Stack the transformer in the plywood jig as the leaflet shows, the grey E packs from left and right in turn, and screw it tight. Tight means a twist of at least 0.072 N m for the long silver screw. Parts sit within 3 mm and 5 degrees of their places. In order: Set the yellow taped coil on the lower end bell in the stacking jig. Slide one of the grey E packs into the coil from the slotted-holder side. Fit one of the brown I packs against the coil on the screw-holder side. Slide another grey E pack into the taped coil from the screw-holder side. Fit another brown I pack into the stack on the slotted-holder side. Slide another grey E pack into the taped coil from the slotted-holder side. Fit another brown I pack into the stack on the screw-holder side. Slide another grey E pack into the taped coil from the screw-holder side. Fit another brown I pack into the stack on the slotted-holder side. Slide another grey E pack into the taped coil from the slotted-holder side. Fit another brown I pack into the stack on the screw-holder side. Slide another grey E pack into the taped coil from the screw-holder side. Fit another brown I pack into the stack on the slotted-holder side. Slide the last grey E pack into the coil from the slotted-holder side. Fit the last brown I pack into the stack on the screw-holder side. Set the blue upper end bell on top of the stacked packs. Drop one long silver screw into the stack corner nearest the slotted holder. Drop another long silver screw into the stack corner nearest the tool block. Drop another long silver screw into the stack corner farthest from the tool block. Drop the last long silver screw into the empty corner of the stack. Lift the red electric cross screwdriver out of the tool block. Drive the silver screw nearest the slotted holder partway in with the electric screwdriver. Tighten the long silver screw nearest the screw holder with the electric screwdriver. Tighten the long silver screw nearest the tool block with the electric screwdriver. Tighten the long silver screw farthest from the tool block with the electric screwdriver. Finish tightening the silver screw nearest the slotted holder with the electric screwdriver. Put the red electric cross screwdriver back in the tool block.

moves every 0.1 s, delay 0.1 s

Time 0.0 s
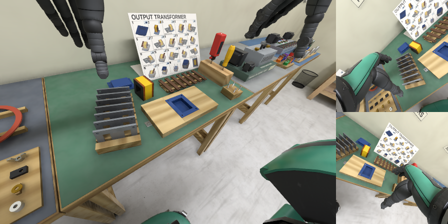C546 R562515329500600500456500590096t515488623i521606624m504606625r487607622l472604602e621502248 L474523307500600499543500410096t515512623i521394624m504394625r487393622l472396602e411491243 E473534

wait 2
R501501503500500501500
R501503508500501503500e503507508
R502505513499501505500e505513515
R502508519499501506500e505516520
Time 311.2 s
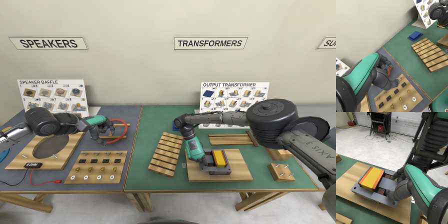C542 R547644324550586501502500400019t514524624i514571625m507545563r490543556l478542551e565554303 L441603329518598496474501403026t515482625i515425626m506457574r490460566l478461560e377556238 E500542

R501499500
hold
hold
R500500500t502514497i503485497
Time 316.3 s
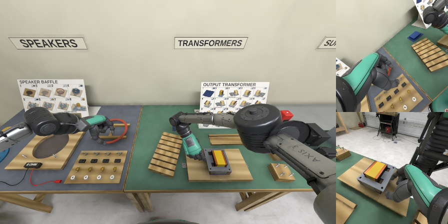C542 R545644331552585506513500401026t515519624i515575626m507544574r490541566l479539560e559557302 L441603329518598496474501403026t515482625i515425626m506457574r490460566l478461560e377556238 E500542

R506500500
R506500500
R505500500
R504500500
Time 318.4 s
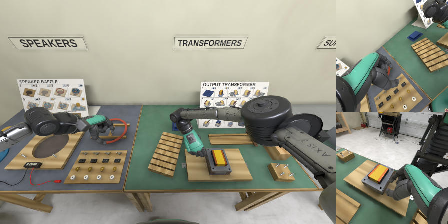C542 R547636333551585509519499402008t515530624i516562624m506544573r490540565l478539559e562551304 L441603329518598496474501403026t515482625i515425626m506457574r490460566l478461560e377556238 E500542

R519484512498486500500m500500501r500500501l501500501
R525487514499484501500i500502501
R530490514499483501500
R532493513499483501500
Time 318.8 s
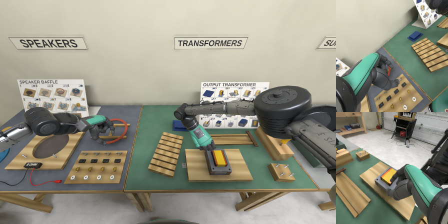C542 R557630339547586519541498409013t515527624i515567625m507544574r490540566l479539560e569545304 L441603329518598496474501403026t515482625i515425626m506457574r490460566l478461560e377556238 E500542

R530496512499485501500e519485498
R526499511500488501500
R519501509500492501500
R512501506500495500500
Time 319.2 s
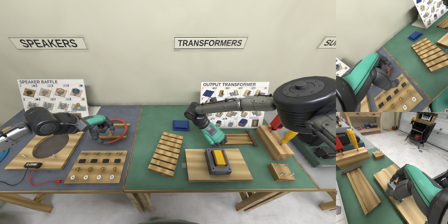C542 R567630344541587526557498418013t515527624i515567625m507544574r490540566l479539560e576540303 L441603329518598496474501403026t515482625i515425626m506457574r490460566l478461560e377556238 E500542

R505501503500498500500
hold
hold
hold
B495495500
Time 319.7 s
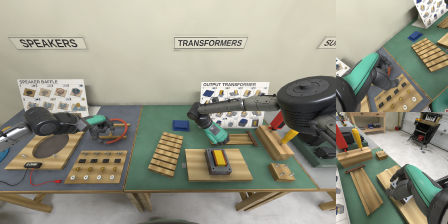C542 R569630345541587527558498419013t515527624i515567625m507544574r490540566l479539560e577540303 L441603329518598496474501403026t515482625i515425626m506457574r490460566l478461560e377556238 E500542

B486487500
B478479501
B475475501
B477477501
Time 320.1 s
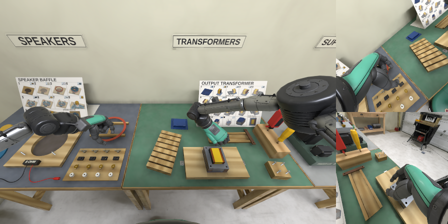C543 R569630344541587527558497419013t515527624i515567625m507544574r490540566l479539560e579540301 L441603328518598495474500403026t515482625i515425626m506457574r490460566l478461560e379556235 E500542

B483484501
B493493500
hold
hold
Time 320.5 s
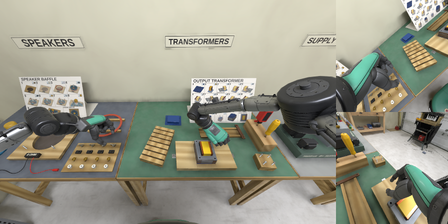C542 R568630345540587528558499419013t515527624i515567625m507544574r490540566l479539560e575540305 L440602329517598497474501403026t515482625i515425626m506457574r490460566l478461560e375556240 E500542

hold
hold
hold
hold
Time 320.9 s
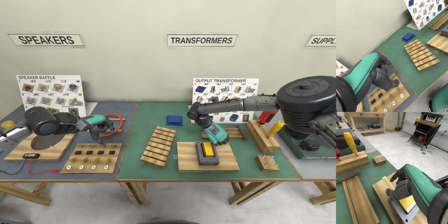C542 R569630345541587527558498419013t515527624i515567625m507544574r490540566l479539560e577540303 L441603329518598496474501403026t515482625i515425626m506457574r490460566l478461560e377556237 E500542

hold
hold
R499500501
hold
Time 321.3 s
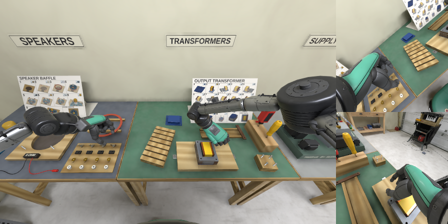C542 R569630345541587527558498419013t515527624i515567625m507544574r490540566l479539560e577540303 L441603329518598496474501403026t515482625i515425626m506457574r490460566l478461560e377556237 E500542

R501500500501502500500
R501500501503504500500
R500500503506507500500
R500501505508510501500
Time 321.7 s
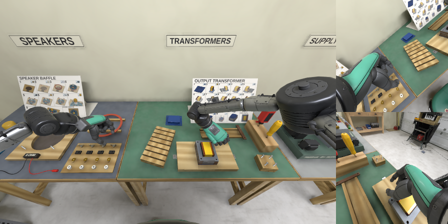C542 R569630345542586528555501416013t515527624i515567625m507544574r490540566l479539560e577541303 L441603329518598496474501403026t515482625i515425626m506457574r490460566l478461560e376556238 E500542

R501502506510513501500
R502502506511515501500
R501501506512515501500
R501501506512515501500
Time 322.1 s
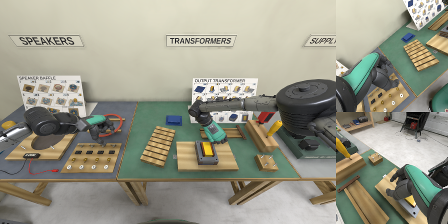C542 R570631348547582532537514408013t515527624i515567625m507544574r490540566l479539560e577542303 L441603329518598496474501403026t515482625i515425626m506457574r490460566l478461560e377556238 E500542

R501502507512515501500
R501502507511515500500
R501501506511516500500
R500500505511516500500e500499500
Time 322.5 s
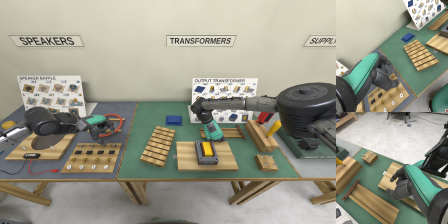C542 R570631351554577534515531406013t515527624i515567625m507544574r490540566l479539560e577544303 L441603329518598496474501403026t515482625i515425626m506457574r490460566l478461560e377556238 E500542

R502500503511516500500e502499500
R501500503510516500500
R502499503510517500500
R501500502510517500500
